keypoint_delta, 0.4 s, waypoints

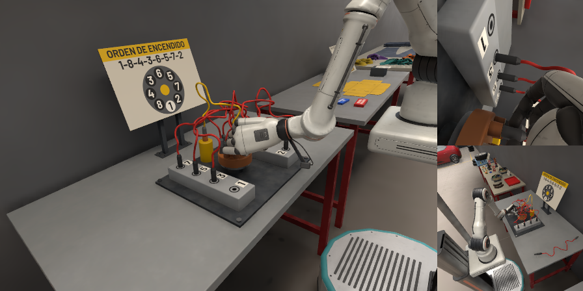R 26 390 807, -40 46 79, -91 -10 -40, 5, tips 18 49 151, 25 86 156, 9 64 89, -14 61 80, -31 59 72. Base. Camera 1328, -3 43 90, 100 7 0

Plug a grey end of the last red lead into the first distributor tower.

R514489472510502505490500496t505492503i499506501m500498516r500498512l501497511 B500500500
